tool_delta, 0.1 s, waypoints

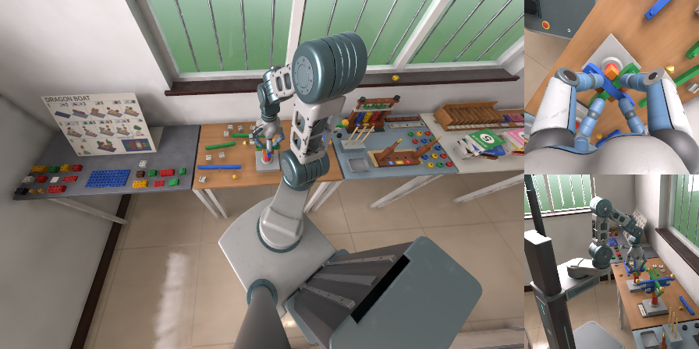R 27 631 510, 0 100 1, -6 -1 100, 41, tips 0 -30 157, 30 0 157, 0 30 157, -30 0 157. Base. Head -36 61. Camera 1530, 0 87 48, 100 0 0

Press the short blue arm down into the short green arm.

R499499507500500499498t500501500i497500499m500497499r502500499 B500500500 E502500
